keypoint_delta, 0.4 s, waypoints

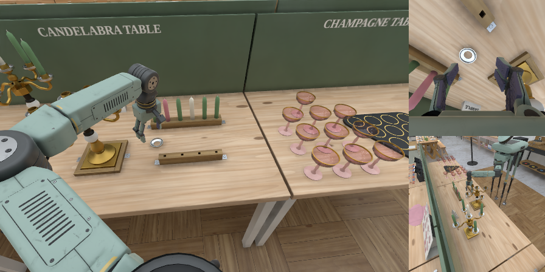R -217 506 543, -14 98 12, -65 -1 -76, 76. Base. Camera 1353, 0 70 71, 100 0 0

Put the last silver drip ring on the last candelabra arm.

R503585535498498503501499501 B500500500
